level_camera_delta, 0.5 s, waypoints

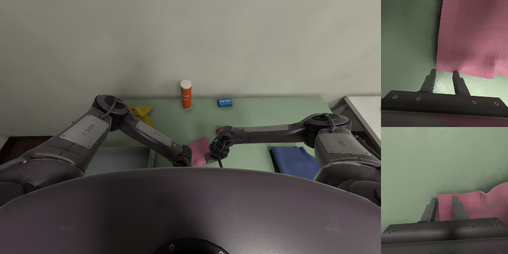R 128 750 174, 0 100 0, -96 0 -29, 33. L -35 750 83, 0 100 1, 87 0 50, 36. Base. Head 0 62. Camera 783, 0 88 47, 100 0 0

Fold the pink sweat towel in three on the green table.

R501513500500501499500 L500512500499500499500 B500500500
